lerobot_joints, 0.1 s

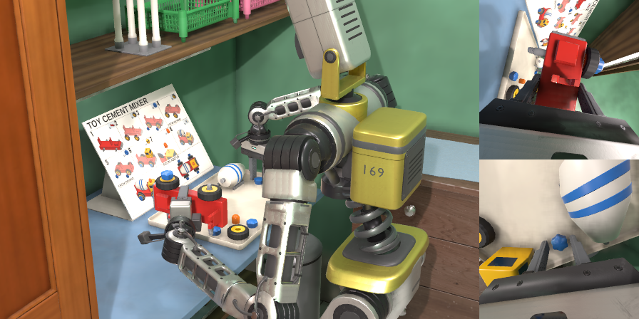R joints 65 61 -85 84 -100 72 -52, 455 -383 22, 0 0 -100, 97 -25 0, 41. L joints -10 27 -9 115 -76 42 14, 403 87 148, 50 -87 0, 0 0 100, 70. Torso joints 393. Base. Camera -505 1361 913, 47 -79 -38, -86 -50 -1
{"right_j1.pos": 65.5, "right_j2.pos": 61.3, "right_j3.pos": -84.9, "right_j4.pos": 83.7, "right_j5.pos": -100.1, "right_j6.pos": 72.5, "right_j7.pos": -52.3, "right_grip.pos": 37, "left_j1.pos": -9.6, "left_j2.pos": 26.7, "left_j3.pos": -9.2, "left_j4.pos": 115.3, "left_j5.pos": -76.1, "left_j6.pos": 42.1, "left_j7.pos": 14.1, "left_grip.pos": 63, "t1.pos": 392.5, "forward.pos": 0.0, "left.pos": 0.0, "turn_left.pos": 0.0}

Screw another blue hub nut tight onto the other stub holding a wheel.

{"right_j1.pos": 65.0, "right_j2.pos": 61.1, "right_j3.pos": -85.1, "right_j4.pos": 83.4, "right_j5.pos": -100.2, "right_j6.pos": 71.9, "right_j7.pos": -52.3, "right_grip.pos": 37, "left_j1.pos": -9.6, "left_j2.pos": 26.6, "left_j3.pos": -9.1, "left_j4.pos": 115.4, "left_j5.pos": -76.0, "left_j6.pos": 42.1, "left_j7.pos": 14.0, "left_grip.pos": 54, "t1.pos": 392.6, "forward.pos": 0.0, "left.pos": 0.1, "turn_left.pos": 0.0}
